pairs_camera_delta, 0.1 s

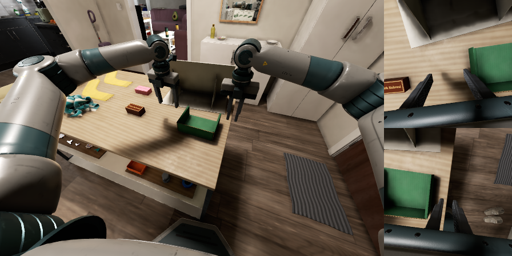R 182 -49 581, 4 70 71, 93 24 -28, 24. L -122 -131 667, 1 60 80, 93 29 -23, 83. Base. Camera 496, 0 -69 -72

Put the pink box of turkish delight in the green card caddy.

R: position x=+62 y=+3 z=-12 rotation rx=-0.3 ry=+0.1 rz=-0.1 | L: position x=-61 y=-23 z=+25 rotation rx=+5.3 ry=+1.6 rz=-1.5 grip=+25 | base forward=+0 left=+0 turn_left=+0.0
